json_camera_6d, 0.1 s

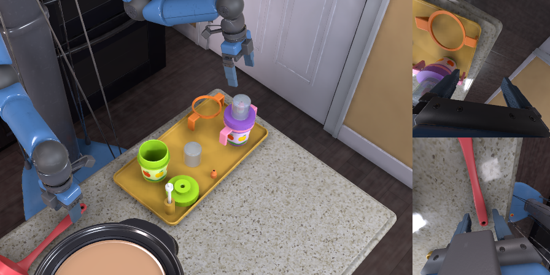R -354 186 1273, -4 64 77, -82 -46 34, 50. L 105 -196 1491, 18 72 67, 52 -65 56, 94. Base. Camera 1157, 4 -64 -77
{"right": {"position": [-0.354, 0.186, 1.273], "rotation": [-0.570, 0.614, -0.546, -0.820, -0.462, 0.338], "gripper": 0.050}, "left": {"position": [0.105, -0.196, 1.491], "rotation": [-0.836, -0.245, 0.491, 0.518, -0.646, 0.560], "gripper": 0.094}, "base": [0.000, 0.000, 0.000]}

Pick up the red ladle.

{"right": {"position": [-0.354, 0.191, 1.279], "rotation": [-0.569, 0.614, -0.547, -0.821, -0.460, 0.337], "gripper": 0.050}, "left": {"position": [0.104, -0.196, 1.491], "rotation": [-0.836, -0.245, 0.491, 0.518, -0.647, 0.560], "gripper": 0.094}, "base": [0.000, 0.000, 0.000]}
